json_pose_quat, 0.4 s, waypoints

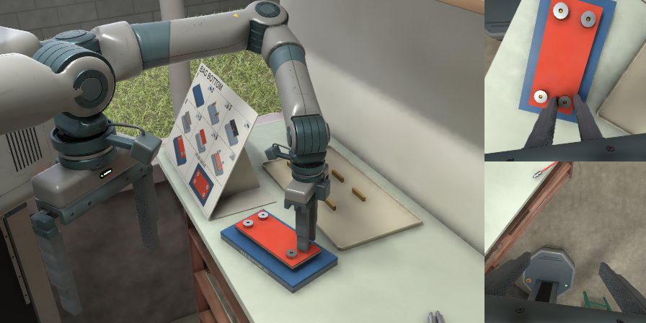R 513 -102 352, 0 0 -100, 0 -100 0, 128. L 523 397 63, -1 0 -100, -11 99 0, 31. Camera 969 -434 809, -51 70 -50, 82 56 -5
{"right": {"position": [0.513, -0.102, 0.352], "rotation": [0.001, 1.000, 0.000, -0.001], "gripper": 0.128}, "left": {"position": [0.523, 0.397, 0.063], "rotation": [0.003, 0.055, -0.998, 0.001], "gripper": 0.031}}

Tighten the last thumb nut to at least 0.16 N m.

{"right": {"position": [0.512, -0.103, 0.352]}, "left": {"position": [0.523, 0.397, 0.124], "rotation": [0.002, 0.055, -0.998, 0.000]}}
